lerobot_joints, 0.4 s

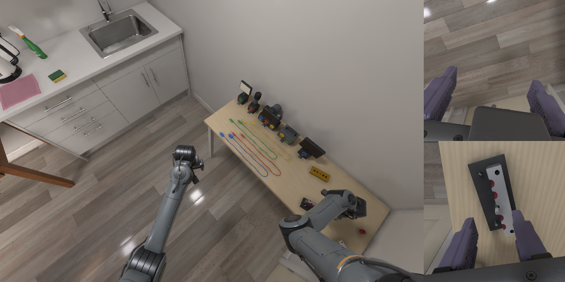R joints 14 -1 83 74 42 -70 18, 145 -596 104, 0 -1 -100, 63 -78 1, 46. L joints 12 -6 -29 82 11 -96 18, 462 36 245, 0 0 -100, 0 -100 0, 94. Torso joints 786. Base. Camera 220 -13 1038, 42 -9 -90, -22 -98 0
{"right_j1.pos": 13.7, "right_j2.pos": -0.7, "right_j3.pos": 82.7, "right_j4.pos": 73.9, "right_j5.pos": 42.1, "right_j6.pos": -69.6, "right_j7.pos": 18.4, "right_grip.pos": 49, "left_j1.pos": 12.5, "left_j2.pos": -5.6, "left_j3.pos": -28.7, "left_j4.pos": 82.3, "left_j5.pos": 11.3, "left_j6.pos": -96.1, "left_j7.pos": 18.0, "left_grip.pos": 100, "t1.pos": 786.0, "forward.pos": 0.0, "left.pos": 0.0, "turn_left.pos": 0.0}

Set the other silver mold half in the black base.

{"right_j1.pos": 11.5, "right_j2.pos": 4.5, "right_j3.pos": 97.0, "right_j4.pos": 72.1, "right_j5.pos": 39.5, "right_j6.pos": -70.5, "right_j7.pos": 21.5, "right_grip.pos": 49, "left_j1.pos": 12.5, "left_j2.pos": -5.6, "left_j3.pos": -28.7, "left_j4.pos": 82.3, "left_j5.pos": 11.3, "left_j6.pos": -96.0, "left_j7.pos": 18.0, "left_grip.pos": 100, "t1.pos": 786.0, "forward.pos": 0.0, "left.pos": 0.0, "turn_left.pos": 0.0}
